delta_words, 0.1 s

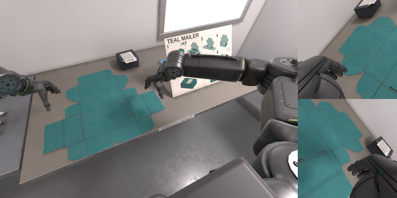R 24 458 441, 6 100 -7, -69 9 71, 81, tips 13 -10 103, 18 89 104, 3 90 105, -11 90 102, -24 88 86. L -383 420 360, 7 100 -7, 11 -8 -99, 81, tips 13 10 103, 18 -89 104, 3 -90 105, -11 -90 102, -24 -88 86. Base. Camera 568, 0 76 65, 100 0 0

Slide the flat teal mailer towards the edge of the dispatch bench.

R right 0t500500500 L left 43 down 53 near 31 tipnear 1 cw 2 tipleft 2 B500500500
